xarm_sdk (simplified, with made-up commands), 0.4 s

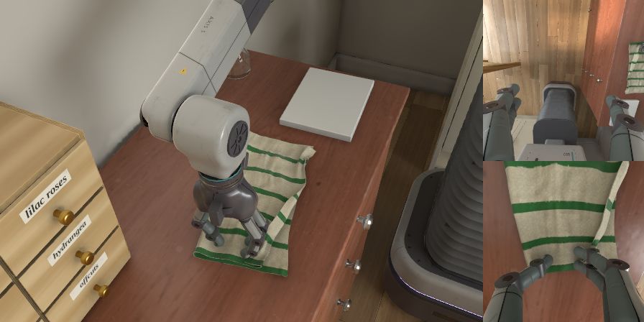R 694 -463 20, -1 4 -100, -18 98 4, 30, tips 0 -24 145, 12 23 147, -12 23 147. L 564 -35 358, 0 0 -100, 0 -100 0, 126, tips 0 75 145, 12 -74 147, -12 -74 147. Camera 1054 -233 634, -61 -35 -71, -45 89 -4
right.set_servo_cartesian([694.0, -463.3, 20.0, 177.4, 0.0, -169.6])
right.set_gripper_position(204)
right.move_thumb(0.0, -24.5, 145.4)
right.move_index(11.5, 23.1, 146.8)
right.move_middle(-11.5, 22.8, 146.8)
left.set_servo_cartesian([564.1, -35.3, 358.2, -179.9, 0.1, 0.1])
left.set_gripper_position(850)
left.move_thumb(0.0, 75.1, 145.4)
left.move_index(11.5, -74.0, 146.6)
left.move_middle(-11.5, -74.0, 146.6)

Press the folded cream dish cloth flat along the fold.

right.set_servo_cartesian([694.4, -462.8, 18.5, 177.5, -0.1, -169.6])
right.move_thumb(0.0, -24.3, 145.4)
right.move_index(11.5, 22.8, 146.9)
right.move_middle(-11.5, 23.1, 146.9)
left.set_servo_cartesian([564.3, -35.2, 357.9, -179.9, 0.1, 0.1])
